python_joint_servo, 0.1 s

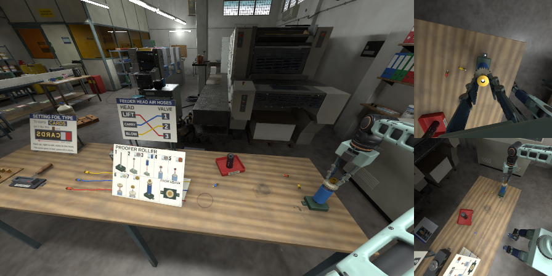R joints 68 54 55 67 -42 78 -134, 494 -395 221, 0 0 -100, -90 -44 0, 29. Torso joints 436. Base. Camera 8 145 731, 82 9 -56, 11 -99 0
arm.servo_j([1.185, 0.939, 0.956, 1.177, -0.736, 1.368, -2.338])
arm.gripper.move(0.029)
torso.move(0.436)
base.move(0.000, 0.000, 0.000)

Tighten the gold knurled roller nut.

arm.servo_j([1.183, 0.937, 0.951, 1.177, -0.732, 1.366, -2.313])
arm.gripper.move(0.000)
